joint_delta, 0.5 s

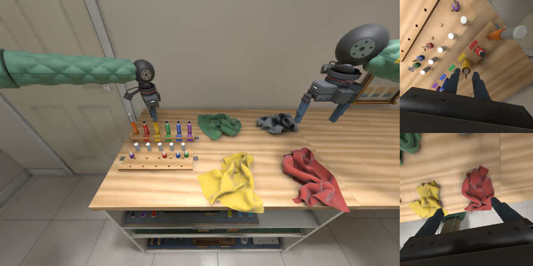R joints 104 79 -84 130 -75 103 -127, 536 -399 260, 0 0 -100, 0 -100 0, 110. L joints 110 46 -111 109 101 -79 -2, 741 199 143, 0 0 -100, 88 48 0, 29. Torso joints 563. Base. Camera 146 -4 532, 77 -2 -64, -3 -100 0

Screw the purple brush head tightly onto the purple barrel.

R500500500500500500501500 L525531493534508490643500 B500500500
